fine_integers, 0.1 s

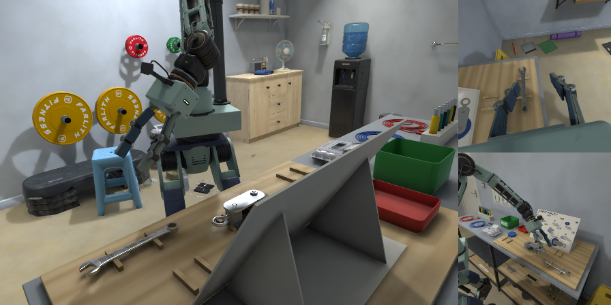R 540 -250 205, 23 -64 -73, -87 -47 14, 77. Base. Camera 1168 -242 424, -89 29 -35, 32 95 -4
53979,-25003,20509,22179,-12432,7613,7699,0,0,0

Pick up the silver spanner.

56442,-25182,16409,23246,-13540,6673,6506,-10,16,0
